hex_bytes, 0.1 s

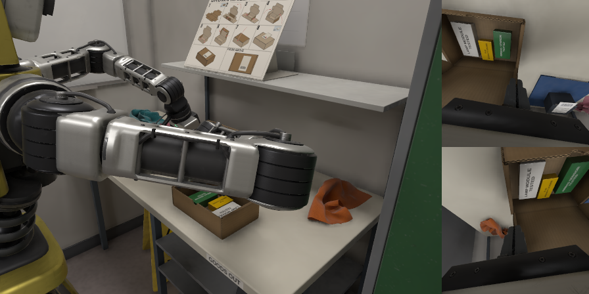R 59 400 728, 43 76 50, -77 2 64, 2. L -81 382 894, 28 94 22, -58 -2 81, 2. Base. Camera 550, 0 39 92, 100 0 0

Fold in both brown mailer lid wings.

81883E8078837C48CDFFF8147D380E7AC7AF705FF8800800800
